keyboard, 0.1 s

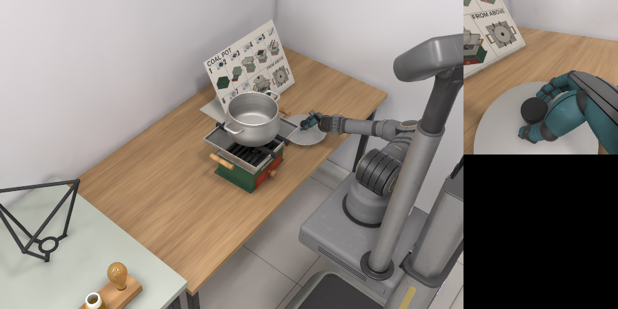R 293 1357 1474, -66 71 26, 46 10 88, 49, tips 13 9 105, 18 70 106, 4 70 105. Base. Camera 1396, 0 72 69, 100 0 0

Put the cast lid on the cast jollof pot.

> x7 thumb 0 4 0 index 0 -4 0 middle 0 -5 1
